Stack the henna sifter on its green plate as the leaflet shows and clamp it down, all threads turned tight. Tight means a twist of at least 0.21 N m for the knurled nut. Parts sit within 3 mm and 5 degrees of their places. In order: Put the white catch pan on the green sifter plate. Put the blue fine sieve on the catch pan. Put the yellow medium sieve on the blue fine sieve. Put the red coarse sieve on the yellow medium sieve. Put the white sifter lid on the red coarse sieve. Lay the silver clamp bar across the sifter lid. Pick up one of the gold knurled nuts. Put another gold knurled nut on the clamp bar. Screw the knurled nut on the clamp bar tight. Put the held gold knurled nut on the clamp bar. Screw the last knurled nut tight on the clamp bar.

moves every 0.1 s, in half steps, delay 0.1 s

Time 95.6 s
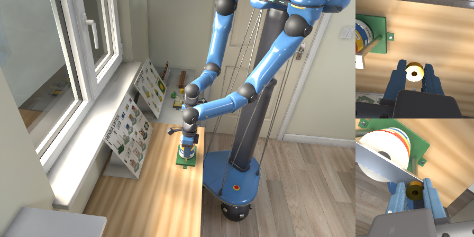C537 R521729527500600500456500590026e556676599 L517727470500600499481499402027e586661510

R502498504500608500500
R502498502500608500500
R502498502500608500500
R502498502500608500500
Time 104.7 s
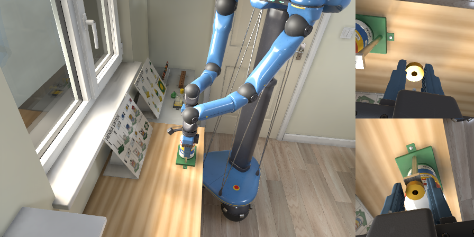C537 R521730527500600500597500475036e557676599 L517727470500600499481499402027e586661510

R502500502500454500500
R502500502500408500500
R500500500500394500500
R500500500500394500500
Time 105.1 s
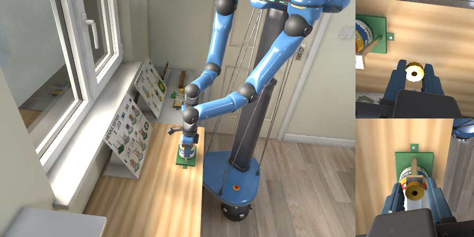C537 R521730527500600500596500528036e557676599 L517727470500600499481499402027e586661510

R500500500500392500500
R500498500500392500500
R500498500500392500500
R500500500500392500500
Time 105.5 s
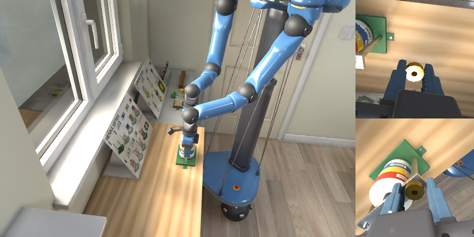C537 R521730527500600500545500589036e557676599 L517727470500600499481499402027e586661510

R500500502500392500500
R502500502500392500500
R502500500500392500500
R500498500500392500500
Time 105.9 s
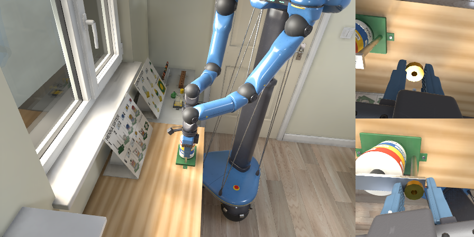C537 R522730527500600500475500597036e557677599 L517727470500600499481499402027e586661510

R500498500500394500500
R500500500502394500500
R500500500502392500500
R500498500500392500500
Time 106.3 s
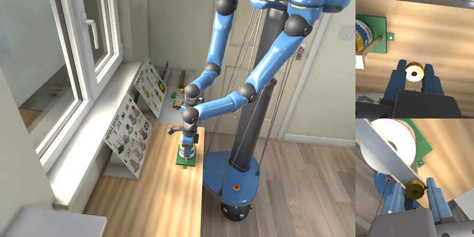C537 R521730527500600501408500539036e556676599 L517727470500600499481499402027e586661510

R500498500500392500500
R500500502500392500500
R500500500500392500500
R500500500500392500500
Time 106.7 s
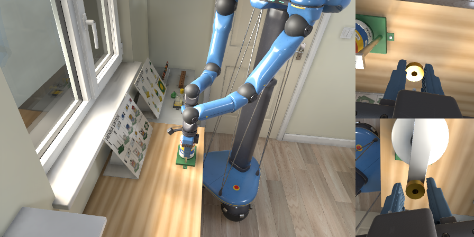C537 R521730527500600500409500459036e556676599 L517727470500600499481499402027e586661510

R500500500500392500500
R502500500500394500500
R502498500500394500500
R500498502500392500500
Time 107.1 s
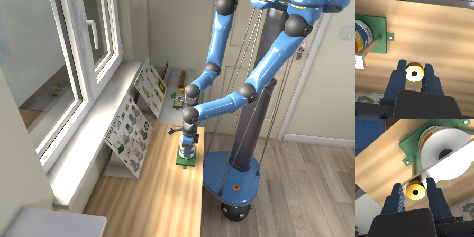C537 R522730527500600500467500406036e557676599 L517727470500600499481499402027e586661510

R500500502500392500500
R500500500500392500500
R500500500500392500500
R500498500500398500483
